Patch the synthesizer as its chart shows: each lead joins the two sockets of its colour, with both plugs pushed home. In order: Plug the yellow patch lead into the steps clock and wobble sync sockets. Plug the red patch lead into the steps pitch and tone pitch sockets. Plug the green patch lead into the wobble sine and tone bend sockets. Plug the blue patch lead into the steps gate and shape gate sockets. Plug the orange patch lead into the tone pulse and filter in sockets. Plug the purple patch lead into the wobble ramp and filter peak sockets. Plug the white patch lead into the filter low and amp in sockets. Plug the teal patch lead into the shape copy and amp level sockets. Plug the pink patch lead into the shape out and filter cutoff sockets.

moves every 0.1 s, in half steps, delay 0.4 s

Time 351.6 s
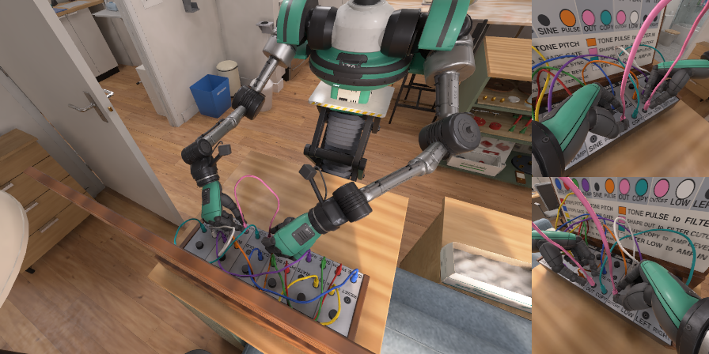C546 R472636334560579487474504403000t513537625i517556627m507545563r490543556l478542551e474611443 L492635324452577542565499576005t515468624i516439626m506456574r490460566l479460559e603601368

L499508502t501498499i501504498
L500514500t501493498i501508497m500500498r500500498l500500499
L498518499t501489496i502511495m500500497r500500497l500500497
L497522501t500490497i501510497m500500497e499502502
L497526501t500492498i501508498m500500497r500500497e499502502
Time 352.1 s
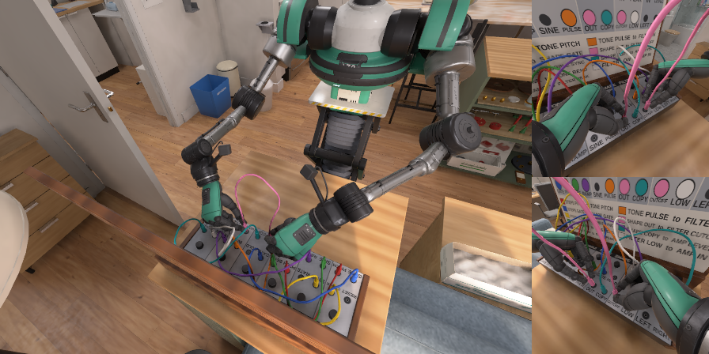C546 R472636334560579487474504403000t513537625i517556627m507545563r490543556l478542551e474611443 L493635324452577542565500576000t515464625i516445626m506456574r490460566l479460559e603601369

L498528499m500500497r500500497l500500498
L499530502m500500497
L502530501
R499504497500500500500 Lr500499499l500499499
L500528504
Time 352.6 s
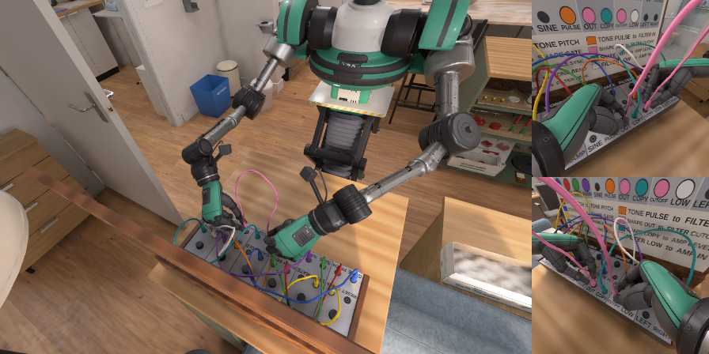C546 R472635334560579487474503403000t513537625i517556627m507545563r490543556l478542551e474611443 L492636324451576541565501576000t517463624i517446626m506456570r490460563l479460556e602601369

L500522506
L499522508
L500516506501500498500
L500508504
L500506504
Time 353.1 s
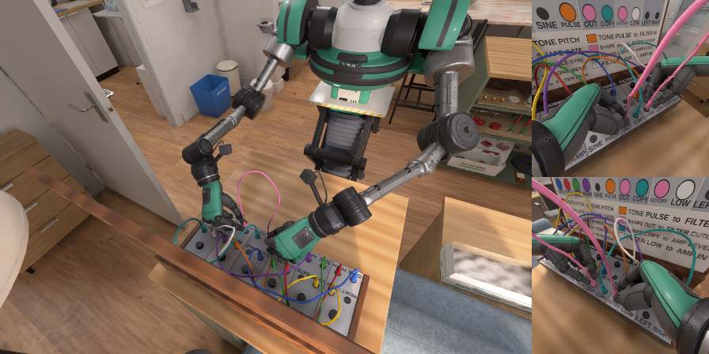C546 R472635334560579487474503403000t513537625i517556627m507545563r490543556l478542551e474611443 L492637324451577541565501576000t518464625i517447626m506456567r490459560l478459554e602601369

hold
hold
hold
hold
hold
